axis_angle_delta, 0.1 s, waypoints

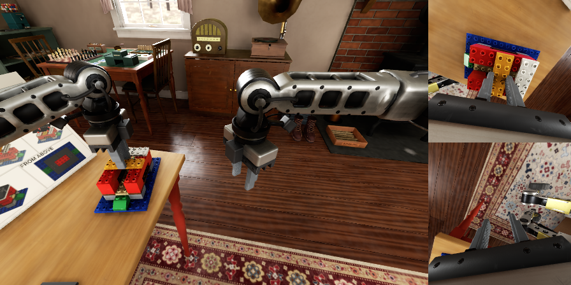R 369 -165 89, 0 0 -100, -97 -25 0, 38. L 511 111 89, 0 0 -100, 97 -23 0, 25. Base. Camera 123 -24 409, 76 -22 -62, -28 -96 0

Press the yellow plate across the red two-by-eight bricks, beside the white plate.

right position: 0.0 0.0 0.8; rotation: -0.26 0.94 -0.24 0.2
left position: 0.0 0.0 0.1; rotation: 0.25 0.91 0.33 0.5; gripper: 2.8
base: 0.0 0.0 0.0
